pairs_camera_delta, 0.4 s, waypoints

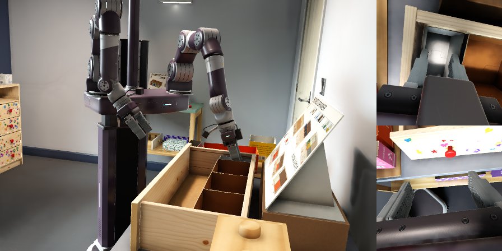R -165 24 1303, 59 80 9, -13 20 -97, 94. L 185 133 1300, 30 95 9, -23 17 -96, 38. Base. Camera 498, 6 -98 -21

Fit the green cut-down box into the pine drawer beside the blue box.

R: position x=+1 y=+0 z=+0 | L: position x=+2 y=+1 z=+0 rotation rx=-0.1 ry=+0.4 rz=+0.1 grip=-27 | base forward=+0 left=+1 turn_left=+0.0
